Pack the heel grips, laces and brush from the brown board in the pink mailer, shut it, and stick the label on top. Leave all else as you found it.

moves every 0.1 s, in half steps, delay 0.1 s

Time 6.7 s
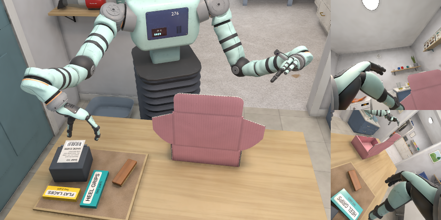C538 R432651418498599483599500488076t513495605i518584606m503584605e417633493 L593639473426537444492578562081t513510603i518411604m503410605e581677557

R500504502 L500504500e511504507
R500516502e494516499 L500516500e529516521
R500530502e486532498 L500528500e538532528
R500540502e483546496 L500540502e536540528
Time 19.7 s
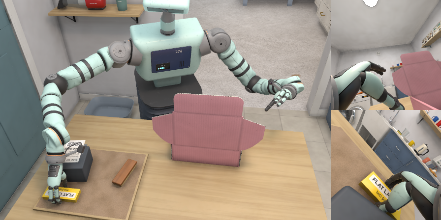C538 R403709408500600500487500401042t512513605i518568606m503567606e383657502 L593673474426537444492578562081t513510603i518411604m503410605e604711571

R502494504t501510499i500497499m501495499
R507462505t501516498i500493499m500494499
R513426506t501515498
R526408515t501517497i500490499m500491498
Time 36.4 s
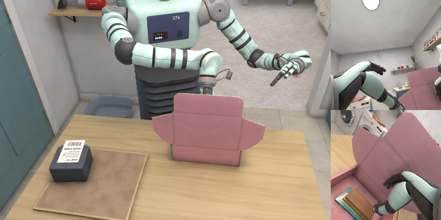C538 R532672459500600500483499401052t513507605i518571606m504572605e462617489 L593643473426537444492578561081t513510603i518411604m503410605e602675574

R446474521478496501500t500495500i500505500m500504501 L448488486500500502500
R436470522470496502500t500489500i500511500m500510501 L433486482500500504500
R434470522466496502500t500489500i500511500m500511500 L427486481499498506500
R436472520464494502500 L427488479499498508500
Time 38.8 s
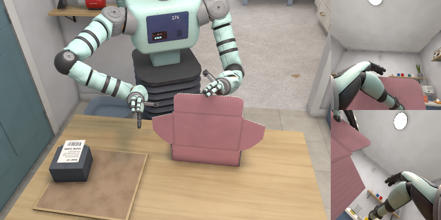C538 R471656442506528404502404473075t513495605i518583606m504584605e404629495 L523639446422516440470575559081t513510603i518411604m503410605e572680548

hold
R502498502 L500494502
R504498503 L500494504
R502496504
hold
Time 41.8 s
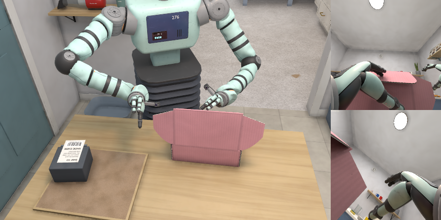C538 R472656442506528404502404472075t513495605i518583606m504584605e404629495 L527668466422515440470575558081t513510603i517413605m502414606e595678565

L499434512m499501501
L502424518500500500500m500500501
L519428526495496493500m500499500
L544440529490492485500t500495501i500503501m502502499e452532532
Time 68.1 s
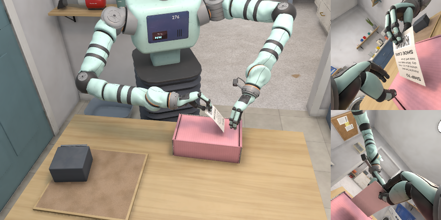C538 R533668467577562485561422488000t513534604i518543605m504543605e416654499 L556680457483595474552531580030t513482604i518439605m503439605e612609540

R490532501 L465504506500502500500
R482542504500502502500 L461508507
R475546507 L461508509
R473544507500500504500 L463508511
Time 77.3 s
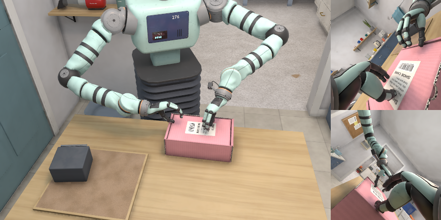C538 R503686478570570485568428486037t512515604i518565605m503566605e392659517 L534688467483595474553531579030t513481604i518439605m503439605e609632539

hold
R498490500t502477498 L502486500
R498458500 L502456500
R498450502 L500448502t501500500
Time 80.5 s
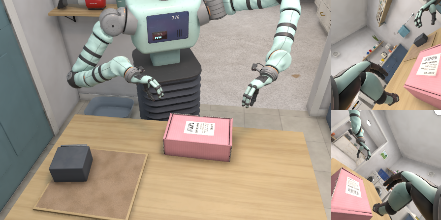C538 R485664483547578458555437445049t513508604i518570605m503570605e391676543 L568664467468588465557548567049t512491604i518430605m503429605e617594552

hold
hold
hold
hold
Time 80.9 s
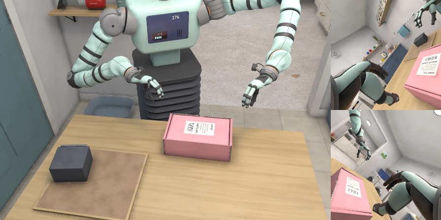C538 R485664483547578458555437445049t513508604i518570605m503570605e391676543 L568664467468588465557548567049t512491604i518430605m503429605e617594552

done
